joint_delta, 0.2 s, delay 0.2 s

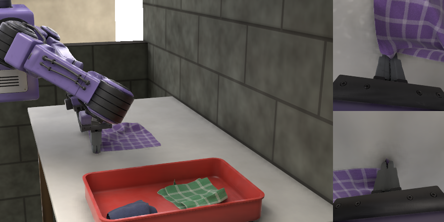R joints 60 42 86 130 -93 -97 29, 301 -64 16, 0 10 -100, -100 0 0, 2. L joints 63 60 80 142 -107 -89 -68, 299 138 23, 15 -10 -98, -3 -99 10, 6. Torso joints 763. Base. Camera 26 -1511 550, 32 91 -27, 94 -33 1

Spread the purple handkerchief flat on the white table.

R501499496501498496505538 L502502501499506499501534 B500500500
